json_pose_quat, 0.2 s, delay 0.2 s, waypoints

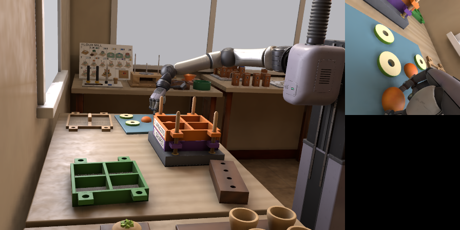R 556 -312 23, 0 0 -100, 65 76 0, 23, tips 13 14 104, 13 63 105, 5 36 61, -8 34 54. Base. Camera 857 1185 420, -23 -94 -25, -97 22 7
{"arm": {"position": [0.556, -0.312, 0.023], "rotation": [0.000, -0.345, -0.939, -0.001], "gripper": 0.023, "thumb": [0.013, 0.014, 0.104], "index": [0.013, 0.063, 0.105], "middle": [0.005, 0.036, 0.061], "ring": [-0.008, 0.034, 0.054]}, "base": [0.000, 0.000, 0.000]}

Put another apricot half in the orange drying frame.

{"arm": {"position": [0.557, -0.309, 0.035], "gripper": 0.008, "thumb": [0.013, 0.019, 0.103], "index": [0.013, 0.059, 0.104], "middle": [0.005, 0.036, 0.058], "ring": [-0.008, 0.035, 0.050]}}
